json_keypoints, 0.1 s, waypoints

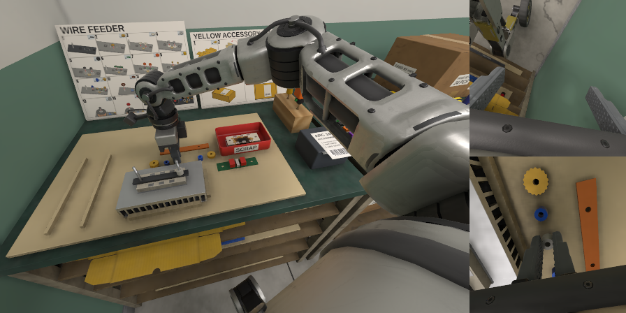R 521 -81 37, 0 0 -100, 95 -30 0, 15. L 20 375 246, 0 0 -100, 0 100 0, 110. Base. Head -30 45. Camera 110 -41 408, 61 -36 -70, -51 -86 0
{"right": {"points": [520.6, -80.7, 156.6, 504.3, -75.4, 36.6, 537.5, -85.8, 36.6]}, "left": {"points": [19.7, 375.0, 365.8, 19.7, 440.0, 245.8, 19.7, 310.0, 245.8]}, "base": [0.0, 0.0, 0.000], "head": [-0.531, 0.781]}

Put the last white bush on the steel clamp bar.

{"right": {"points": [520.9, -80.4, 218.8, 511.2, -77.6, 98.8, 530.3, -83.6, 98.8]}, "left": {"points": [19.2, 374.7, 366.0, 19.3, 439.7, 246.0, 19.3, 309.7, 246.0]}, "base": [0.0, 0.1, 0.000], "head": [-0.525, 0.780]}
